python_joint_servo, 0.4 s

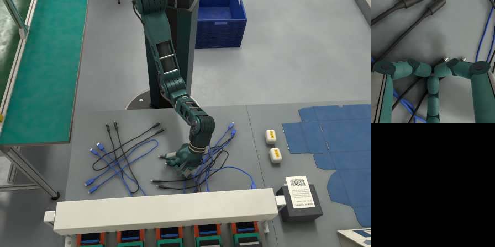R joints -45 34 83 -23 -90 165, 489 261 6, 13 -51 -85, -73 -63 26, 9, tips 0 -12 137, 10 6 137, -13 8 137. Torso joints 542. Base. Camera 933 427 1086, -50 -15 -85, -35 94 4
arm.servo_j([-0.793, 0.591, 1.453, -0.401, -1.579, 2.882])
arm.gripper.move(0.009)
arm.move_thumb(0.000, -0.012, 0.137)
arm.move_index(0.010, 0.006, 0.137)
arm.move_middle(-0.013, 0.008, 0.137)
torso.move(0.542)
base.move(0.000, 0.000, 0.000)

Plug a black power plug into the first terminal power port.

arm.servo_j([-0.792, 0.587, 1.441, -0.408, -1.564, 2.885])
arm.gripper.move(0.000)
arm.move_thumb(0.000, -0.008, 0.134)
arm.move_index(0.005, 0.003, 0.133)
arm.move_middle(-0.008, 0.005, 0.133)
base.move(0.000, 0.000, -0.001)
